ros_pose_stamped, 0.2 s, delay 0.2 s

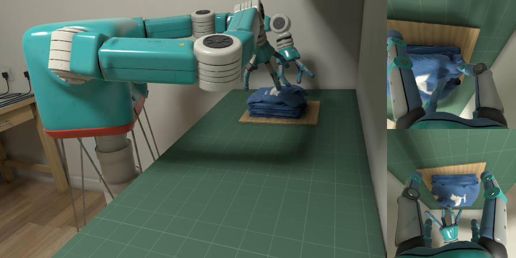R 531 -17 171, 28 36 -89, -27 92 28, 126, tips 0 -73 123, 72 0 123, 0 73 123, -72 0 123. L 666 135 102, 14 -25 -96, 90 44 2, 33, tips 0 24 124, 96 0 109, 0 -23 123, -94 0 111. Base. Camera 305 -949 393, -2 93 -37, 99 -2 -11
right_pose: {position: {x: 0.5308, y: -0.0169, z: 0.1705}, orientation: {x: -0.109, y: 0.966, z: 0.165, w: 0.165}}
right_gripper: {position: 0.1261}
right_thumb: {thumb_x: 0.0000, thumb_y: -0.0728, thumb_z: 0.1231}
right_index: {index_x: 0.0724, index_y: 0.0000, index_z: 0.1229}
right_middle: {middle_x: 0.0000, middle_y: 0.0729, middle_z: 0.1233}
right_ring: {ring_x: -0.0724, ring_y: 0.0000, ring_z: 0.1234}
left_pose: {position: {x: 0.6664, y: 0.1351, z: 0.1018}, orientation: {x: 0.526, y: 0.838, z: -0.068, w: 0.128}}
left_gripper: {position: 0.0335}
left_thumb: {thumb_x: 0.0000, thumb_y: 0.0236, thumb_z: 0.1236}
left_index: {index_x: 0.0958, index_y: 0.0000, index_z: 0.1089}
left_middle: {middle_x: 0.0000, middle_y: -0.0232, middle_z: 0.1235}
left_ring: {ring_x: -0.0935, ring_y: 0.0000, ring_z: 0.1109}
base: {forward: 0.0000, left: 0.0000, turn_left: 0.000}

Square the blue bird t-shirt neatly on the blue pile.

right_pose: {position: {x: 0.5308, y: -0.0170, z: 0.1705}, orientation: {x: -0.109, y: 0.966, z: 0.165, w: 0.165}}
right_thumb: {thumb_x: 0.0000, thumb_y: -0.0727, thumb_z: 0.1232}
right_index: {index_x: 0.0723, index_y: 0.0000, index_z: 0.1234}
right_ring: {ring_x: -0.0723, ring_y: 0.0000, ring_z: 0.1235}
left_pose: {position: {x: 0.6598, y: 0.1431, z: 0.1282}, orientation: {x: 0.526, y: 0.842, z: -0.068, w: 0.102}}
left_gripper: {position: 0.0407}
left_thumb: {thumb_x: 0.0000, thumb_y: 0.0278, thumb_z: 0.1234}
left_index: {index_x: 0.0966, index_y: 0.0000, index_z: 0.1086}
left_middle: {middle_x: 0.0000, middle_y: -0.0277, middle_z: 0.1234}
left_ring: {ring_x: -0.0956, ring_y: 0.0000, ring_z: 0.1089}
base: {forward: 0.0000, left: 0.0000, turn_left: -0.001}
